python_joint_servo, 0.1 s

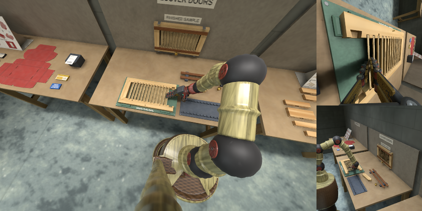R joints 0 9 53 95 69 50 -59, 491 199 40, 0 71 -70, 0 70 71, 6. Torso joints 267. Base. Head 11 66. Camera 36 203 847, 40 8 -91, 19 -98 0
arm.servo_j([-0.001, 0.165, 0.917, 1.650, 1.205, 0.872, -1.031])
arm.gripper.move(0.006)
torso.move(0.267)
base.move(0.000, 0.000, 0.000)
head.move(0.187, 1.150)

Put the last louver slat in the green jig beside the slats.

arm.servo_j([-0.001, 0.167, 0.916, 1.649, 1.204, 0.874, -1.029])
arm.gripper.move(0.020)
